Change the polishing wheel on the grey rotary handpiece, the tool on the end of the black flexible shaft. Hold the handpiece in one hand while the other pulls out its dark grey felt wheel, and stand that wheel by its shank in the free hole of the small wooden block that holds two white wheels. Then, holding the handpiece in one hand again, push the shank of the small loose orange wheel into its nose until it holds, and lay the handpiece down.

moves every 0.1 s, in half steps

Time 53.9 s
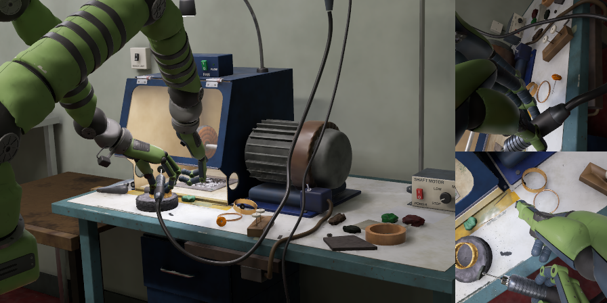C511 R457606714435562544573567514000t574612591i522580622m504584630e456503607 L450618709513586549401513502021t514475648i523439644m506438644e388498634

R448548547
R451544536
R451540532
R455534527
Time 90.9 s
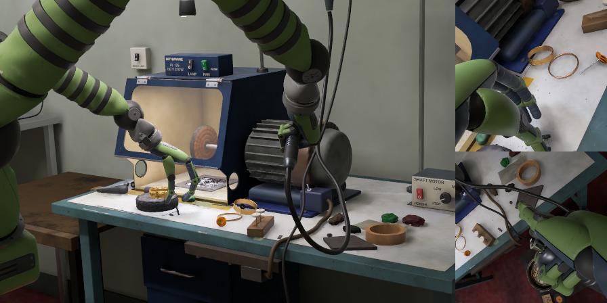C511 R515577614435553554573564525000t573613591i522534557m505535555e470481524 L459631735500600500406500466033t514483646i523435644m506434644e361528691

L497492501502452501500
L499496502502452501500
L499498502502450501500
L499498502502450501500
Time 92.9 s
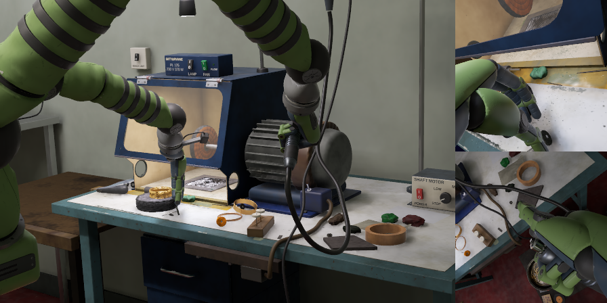C511 R515577614435553554573564525000t573613591i522534557m505535555e470480524 L460631736496600500507500400034t514483646i523435644m506434644e398540648

hold
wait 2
L497498501
hold
L496504502499500497500
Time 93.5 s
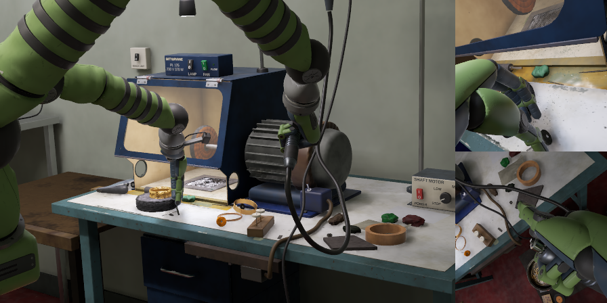C511 R515577614435553554573564525000t573613591i522534557m505535555e470480524 L460631736495600499511500401034t514483646i523435644m506434644e398541649

L495518504495498494500
L494530505492496494500
L494534505492496494500
L496532502
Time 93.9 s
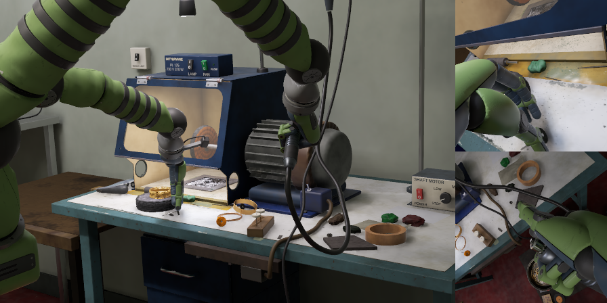C511 R515577614435553554573564525000t573613591i522534557m505535555e470481524 L460635737497600496512496401034t514483646i523435644m506434644e397544652

L496528499
L497522498
hold
L498506499
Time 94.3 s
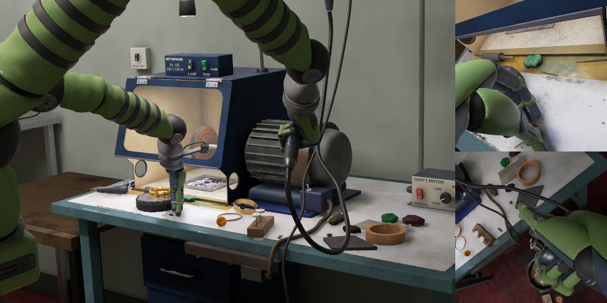C511 R515577614435553554573564525000t573613591i522534557m505535555e470480524 L460640737498600495513495401034t514483646i523435644m506434644e397546653

hold
hold
hold
Lt501497500i500503500m500503500
Lt501495500i500505500m500505500
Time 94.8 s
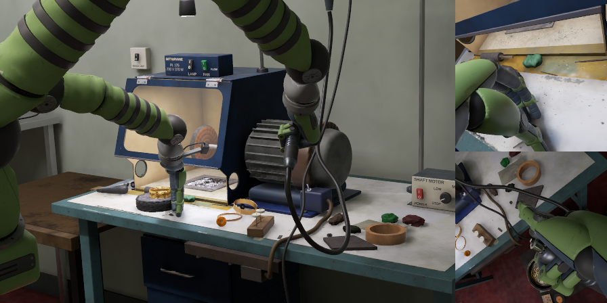C511 R515577614435553554573564525000t573613591i522534557m505535555e470480524 L460640737498600495513495401032t515482647i523435644m506435644e397547653

Lt500495500i500505500
Lt500495500i500505500m500505500
Lt500495500i500505500m500505500
Lt500495500i500505500m500505500
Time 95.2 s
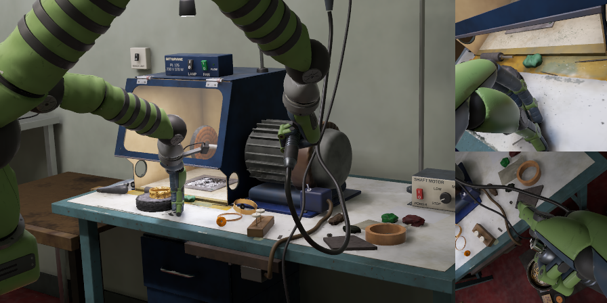C511 R515577614435553554573564525000t573613591i522534557m505535555e470481524 L460640737498600495513495401019t515476647i523442644m506442644e397547653

Lt499500500i500506500m500505500
Lt500501500i500506500m500505500
Li500506500m500505500
Li500506500m500506500
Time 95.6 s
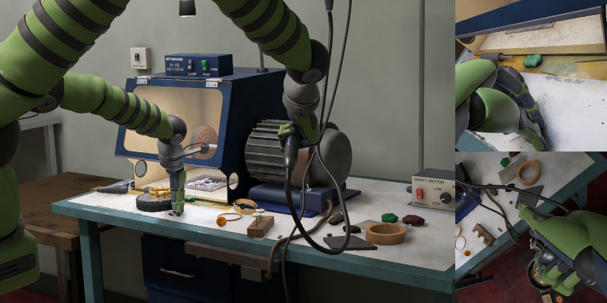C511 R515577614435553554573564525000t573613591i522534557m505535555e470481524 L460640737498600495513495401014t515476647i524449644m506447644e397547653

Li500507499m500501499
Lt500496500i499502499m500501499
Lt500492500i499502498m500502498
Lt500489500i498503497m500504498
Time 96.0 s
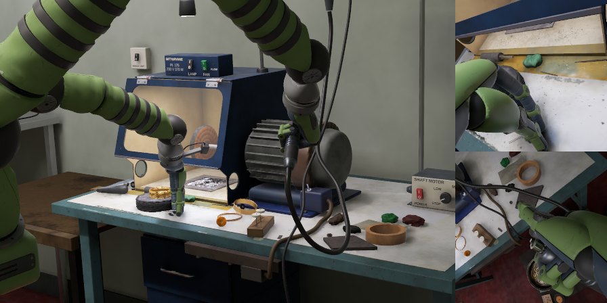C511 R515577614435553554573564525000t573613591i522534557m505535555e470481524 L460640737498600495513495401010t515476647i523454644m506447644e397547653

Lt500491500
Lt500491500i499504499m499506498
hold
Lm500507498
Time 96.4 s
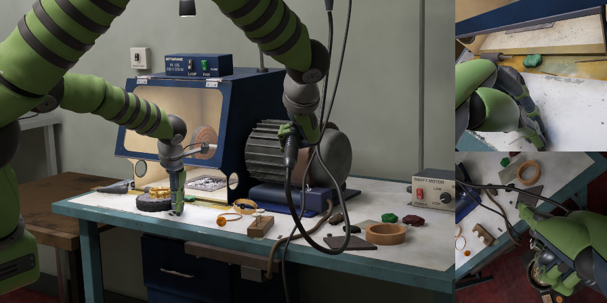C511 R515577614435553554573564525000t573613591i522534557m505535555e470480524 L460640737498600495513495401006t515472647i522455642m506447644e397547653

Lt500492500m500507497
hold
hold
L495472497500500493500
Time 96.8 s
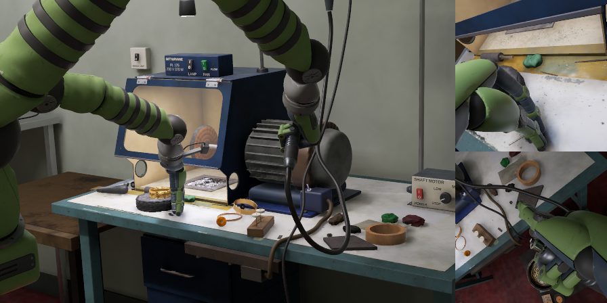C511 R515577614435553554573564525000t573613591i522534557m505535555e470481524 L460640737498600495513495401004t515472647i522457642m506448644e397547653

L496448492500502486500t499493500i500501500m500506498
L498428489499502477500t499494500
L503428482499504473500
L512440479498504467500i501500500
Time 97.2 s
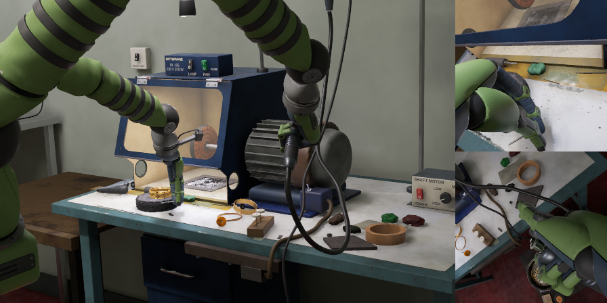C511 R515577614434553554573564525000t573613591i522534557m505535555e470481524 L460633736506600495511494401004t515471647i522457642m506448645e397534649

L524452473500504461500
L534464468499504456500
L541472465500506451500i499500500m500506497
L544476465498506450500
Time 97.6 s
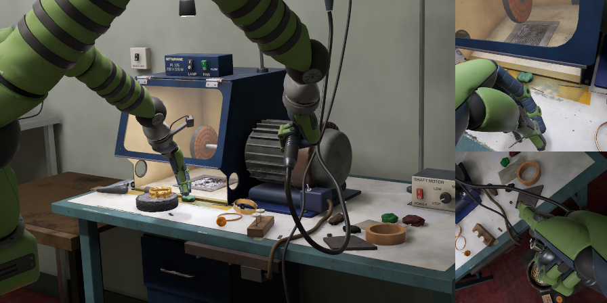C511 R515577614434553554573564525000t573613591i522534557m505535555e470481524 L466625731527596494507492401003t515471647i523457642m506449645e395522646

L544478465499506448500i499501499m500506497
L547478464499506448500
L547480464499506448500
L547482464499506448500
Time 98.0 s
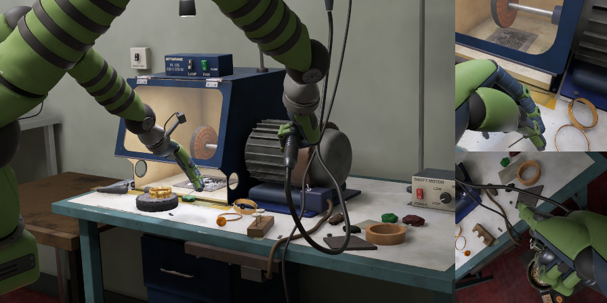C511 R515577614434553554573564525000t573613591i522534557m505535555e470481524 L476621725555583492501490400003t515471647i522457642m506449644e391515649

L547480464499506448500
L547480464499506448500
L548480465499506448500e478516553
L549482464498506450500e483528549
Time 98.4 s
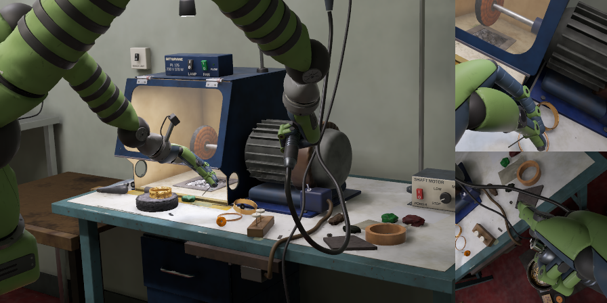C511 R515577614435553554573564525000t573613591i522534557m505535555e470481524 L484618720573568490496491401003t515471647i522457642m506449644e387515656

L551482465499506448500e488538545
L551484465499506448500e492550543
L550486466498506450500e498558538
L550494466499506453500e505568528
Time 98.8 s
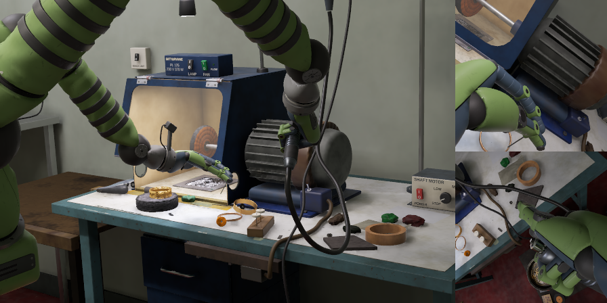C511 R515577614435553554573564525000t573613591i522534557m505535555e470481524 L495614714589543487490493401002t514470647i522457642m506450644e386521663

L550500466499506456500e511578520
L550514469497504462500e518588510
L551524472498504467500
L551534475499504473500
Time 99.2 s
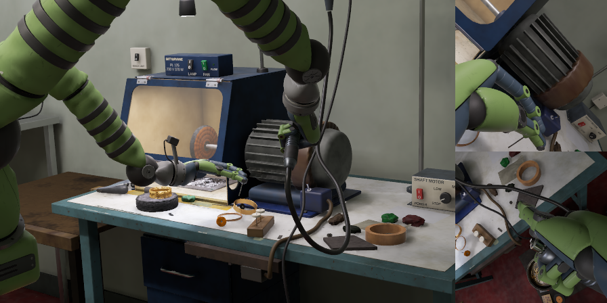C511 R515577614435553554573564525000t573613591i522534557m505535555e470481524 L504614709596522485486494401002t514470647i522457642m506450644e388533665

L551540475500504476500
L550544476499502477500i500500501
L548544477500502478500
L534532482
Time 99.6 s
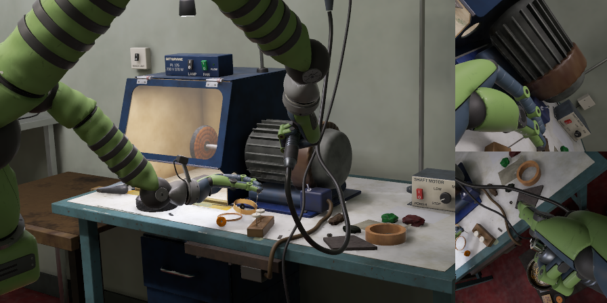C511 R515577614435553554573564525000t573613591i522534557m505535555e470481524 L512621705598510483483496402002t514470647i522457643m506450644e391550663

L517516490500500490500
hold
hold
hold
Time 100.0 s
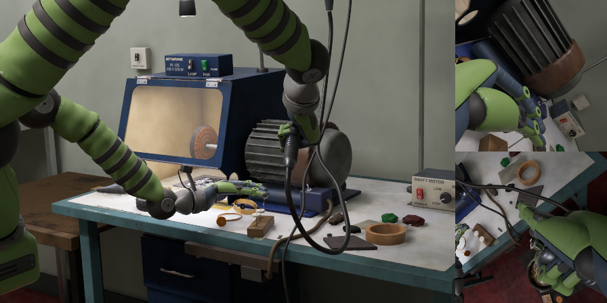C511 R515577614435553554573564525000t573613591i522534557m505535555e470480524 L515623704598506483483497402002t514470647i522457643m506450644e392557662

L499504502507508497500
L501512503513518495500t500496499i501499500m500504498
L499518504520526492500t500497499
L499518504520528492500
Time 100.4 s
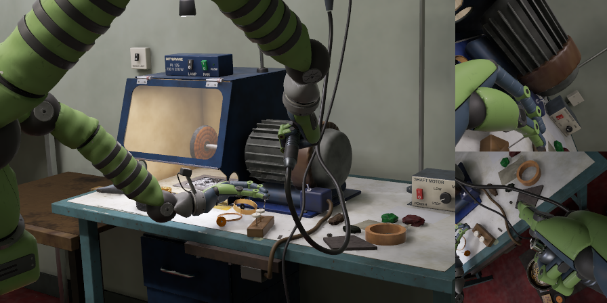C511 R515577614435553554573564525000t573613591i522534557m505535555e470481524 L515624704597505478478501402003t514471646i523457643m506450644e391562663

L500512500516520494500t500498500
L498506499509512497500
hold
hold
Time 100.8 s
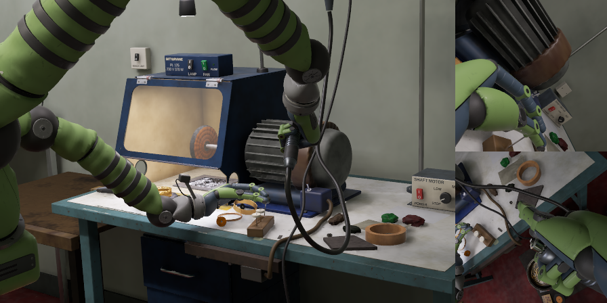C511 R515577614435553554573564525000t573613591i522534557m505535555e470481524 L515626703595505468468510406003t515471646i523456643m507449644e389570663

hold
hold
hold
hold
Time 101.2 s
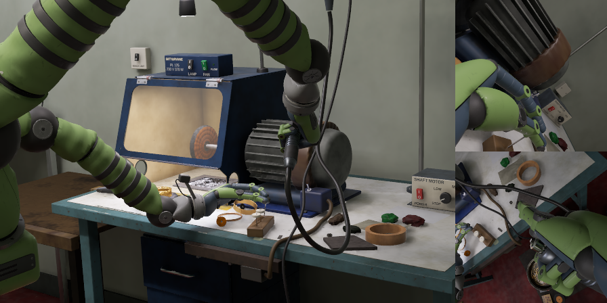C511 R515577614435553554573564525000t573613591i522534557m505535555e470481524 L515626703594505468467510406004t515471646i523456643m507449644e389570663

L496496499
hold
hold
hold
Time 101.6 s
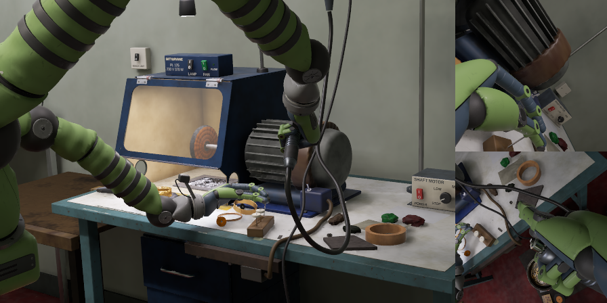C511 R515577614435553554573564525000t573613591i522534557m505535555e470481524 L515626704594505468467510406004t515471646i523456643m507449644e389570663

L498498499
L498500499
hold
hold
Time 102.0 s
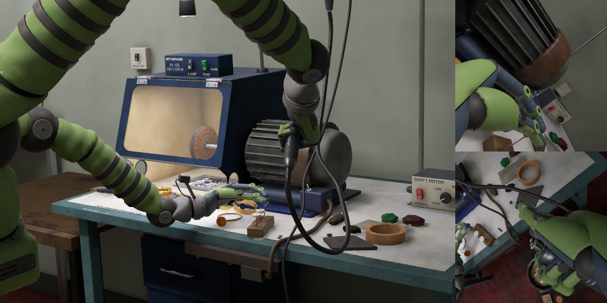C511 R515577614435553554573564525000t573613591i522534557m505535555e470481524 L515626703594505468467510406004t515471646i523456643m507449644e389570663

L497502498
L497504498
L496506499
L496506499
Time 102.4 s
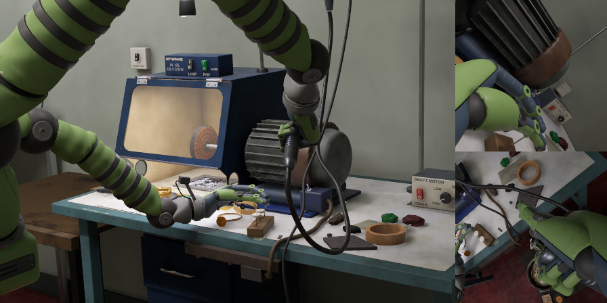C511 R515577614435553554573564525000t573613591i522534557m505535555e470481524 L515627703594505468467510406004t515471646i523456643m507449644e389571663

L496506499
L496504499
hold
hold
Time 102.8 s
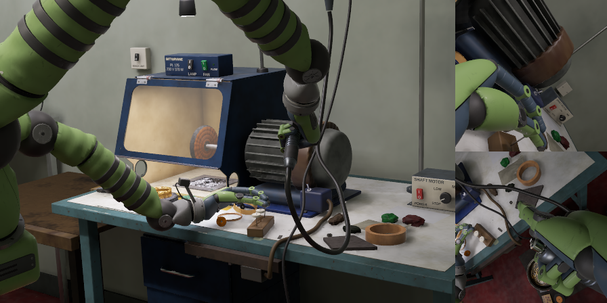C511 R515577614435553554573564525000t573613591i522534557m505535555e470481524 L515628703594505468467510406004t515471646i523456643m507449644e389572662

L497498501
hold
hold
hold
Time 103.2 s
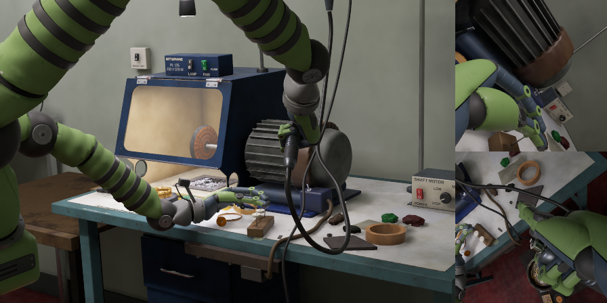C511 R515577614435553554573564525000t573613591i522534557m505535555e470481524 L515629703594505468467510406004t515471646i523456643m507449644e389573662

L496500499499500497500
L496502499
L496504499
L496506499498500496500
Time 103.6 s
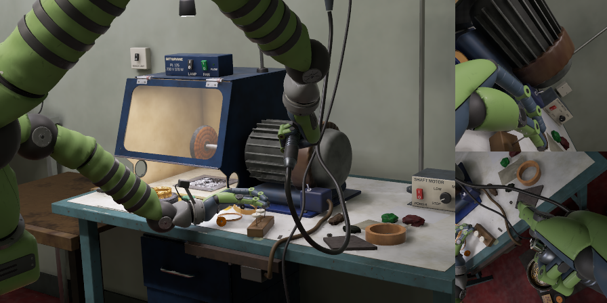C511 R515577614435553554573564525000t573613591i522534557m505535555e470481524 L515629704595504468467510406004t515471646i523456643m507449644e389574662

L496506499
L494506498499500494500
L494504498
L494504498501500496500
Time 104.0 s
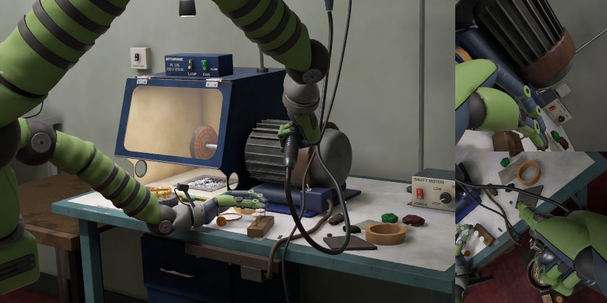C511 R515577614435553554573564525000t573613591i522534557m505535555e470481524 L515630703595502467467510406004t515471646i523456643m507449644e388578662

L496502499
L496500499499500497500
hold
hold
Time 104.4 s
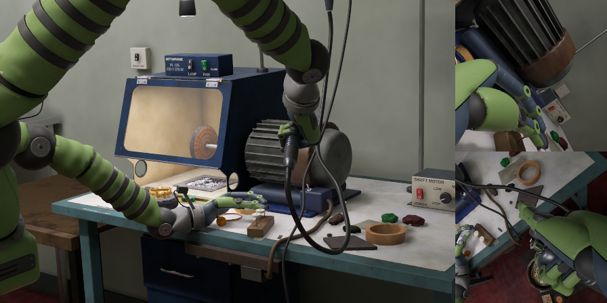C511 R515577614435553554573564525000t573613591i522534557m505535555e470481524 L514631703595500467468511406004t515471646i523456643m507449644e387580661

hold
Lt500499500m500502499
Lt500499500m500501500
Lt500501500i500499500m500499500
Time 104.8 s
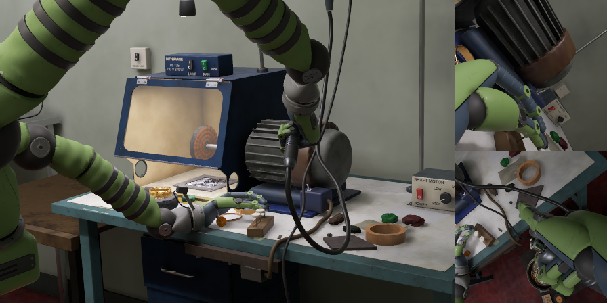C511 R515577614435553554573564525000t573613591i522534557m505535555e470481524 L514631703595500467468511406004t515472646i523456643m507449645e387580661

Lt500502500i500498500m500498500
Lt500503500i500497500m500498499
Lt500504500i500497500m500497499
Lt500503500
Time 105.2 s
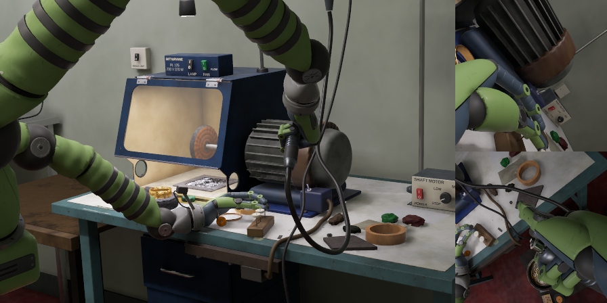C511 R515577614435553554573564525000t573613591i522534557m505535555e470481524 L514631703595500467468511406009t515474646i523453643m507446644e387580661

Lt500501500i500498500m500498500
L497498501t500499500m500498501
Li500499500
L499498502t500501500i500492500m500496500
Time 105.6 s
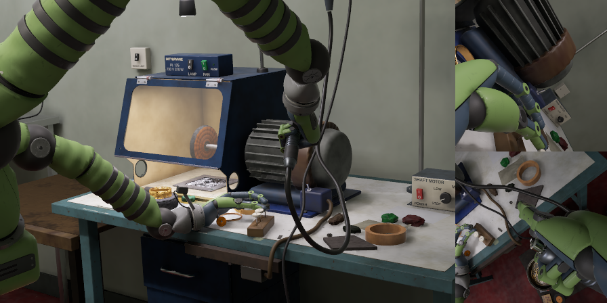C511 R515577614435553554573564525000t573613591i522534557m505535555e470481524 L514631704595500467468511406012t515474646i523451643m506444644e387580661

Lt500501500i500490501
L498496503t500502500i500489501m500496500
Li499492501m500498500
L498496506t500504500i499494500m500497499
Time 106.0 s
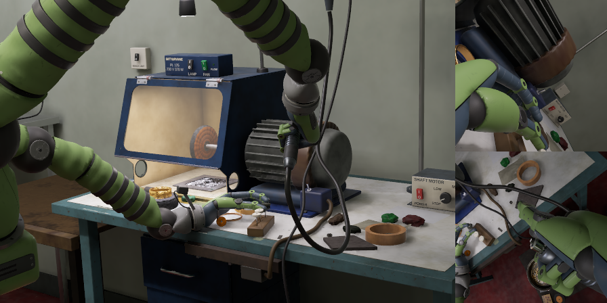C511 R515577614435553554573564525000t573613591i522534557m505535555e470481524 L515631704595500467468510406021t515475647i523439644m506440644e387581661

Lt500504500
L500496507t500505500i500497500m500498499
L499496509t499505500
Li500501500m500498501
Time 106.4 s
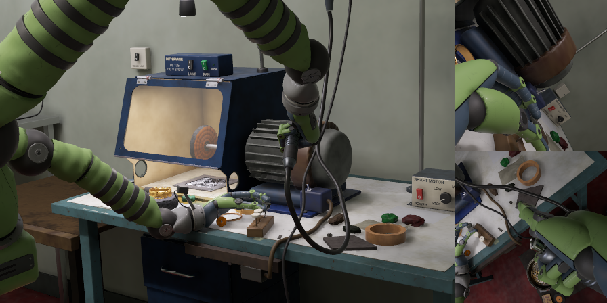C511 R515577614435553554573564526000t573613591i522534557m505535555e470481524 L515631704594500467467510406029t515480647i523434644m506438643e387583660

Lt500501500m500499501
L499496509i500503500
Lt500499500i500503500m500500501
L497496508t500499500i500503500m500500501
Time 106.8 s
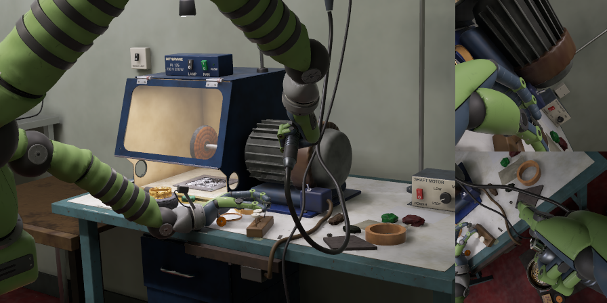C511 R515577614435553554573564526000t573613591i522534557m505535555e470481524 L515631704594500467467510406029t515481647i523436644m506437644e387583660

Li500503500m500501501
Lt500499500
Li500502499
Li500502499
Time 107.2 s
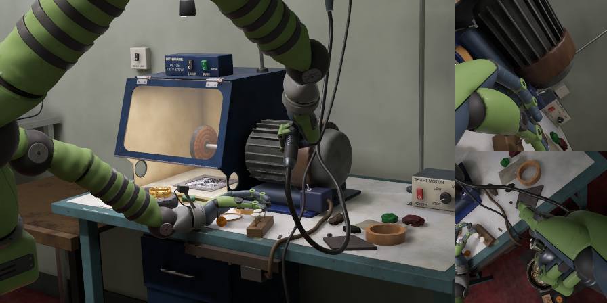C511 R515577614435553554573564526000t573613591i522534557m505535555e470481524 L515631704594500467467510406026t515480647i523439644m506439644e387583661

L497500505m500500499
hold
Lt500496500i500504501m500504500
L498498503502498504500t500497500i500501500m500501500
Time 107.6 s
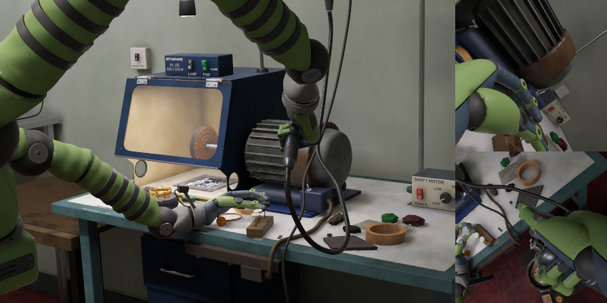C511 R515577614435553554573564526000t573613591i522534557m505535555e470481524 L515631704594500467467511406025t515479647i523440643m506439643e387583660

L496496502503498507500t500496500i500501499m500502499
L496494499504498512500t500496500i500501499m500502499
L496488492504500512500
L495490489506498516500
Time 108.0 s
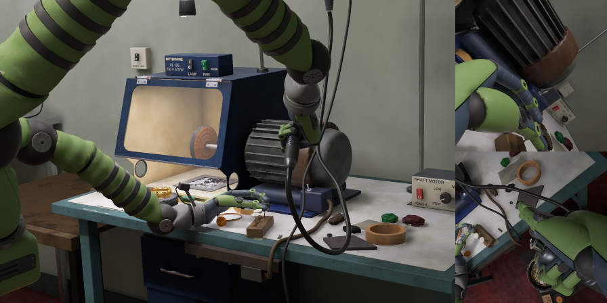C511 R515577614434553554573564525000t573613591i522534557m505535555e470481524 L515631705595505468468510406017t515474647i523443643m506442643e388576662

L495494489506498516500t500498500i499502500m500501500
L495498494506498516500m500501500
L495500497504500512500
L497502498503500509500i500502500m500501500
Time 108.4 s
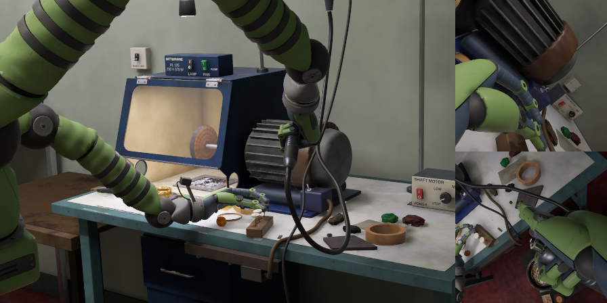C511 R515577614435553554573564525000t573613591i522534557m505535555e470480524 L515631704594513470468510406015t515474647i523443643m506443643e390568663

L498502499503500507500
L498502499
L498502499m500501500
hold
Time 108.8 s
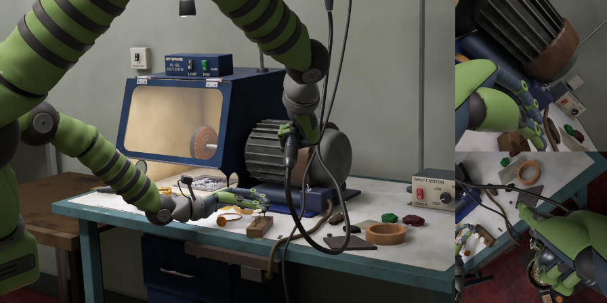C511 R515577614435553554573564525000t573613591i522534557m505535555e470481524 L515632703594517470468511406015t515473647i523443644m506444643e390567663

Lt501500500i500501500
hold
hold
L496500499
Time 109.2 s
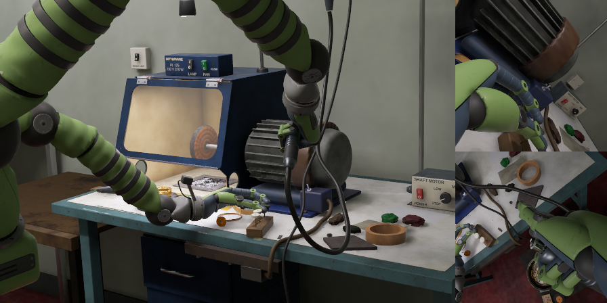C511 R515577614435553554573564525000t573613591i522534557m505535555e470481524 L515632703594517470468511406015t515474647i524443644m506445643e390567663

L493498500
L490498500t500501500
L487498501t500502500i499499500m500498501
L488494504t500503500i500498500m500497501
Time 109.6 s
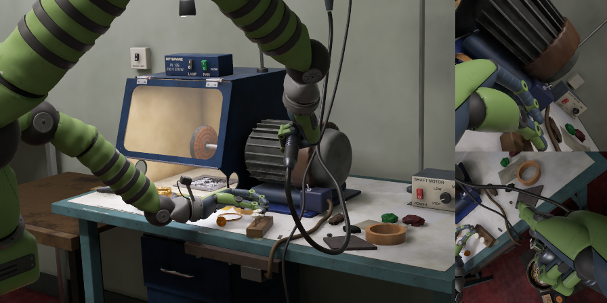C511 R515577614435553554573564525000t573613591i522534557m505535555e470481524 L514632703594517470468511406015t515474647i523443644m506445643e390566663

L487494505m500496501
L485496507i500498499m500496500
L484496506t500501500
L481496506
